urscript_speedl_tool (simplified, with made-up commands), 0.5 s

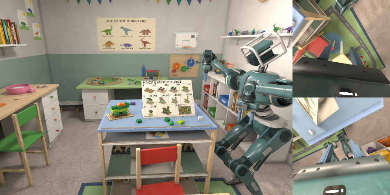R 491 306 1447, -1 100 2, 18 -2 98, 54. L 591 453 959, 1 100 0, 64 0 -77, 54. Base. Camera 584, 0 31 95, 100 0 0

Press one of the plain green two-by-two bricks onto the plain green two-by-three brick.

right: speedl(in_tool([0.000, 0.000, 0.000, 0.00, 0.00, 0.00]), a=5)
right: rq_move(129)
left: speedl(in_tool([0.000, 0.000, 0.000, 0.00, 0.00, 0.00]), a=5)
left: rq_move(129)
set_base([0.028, 0.118, -0.615])
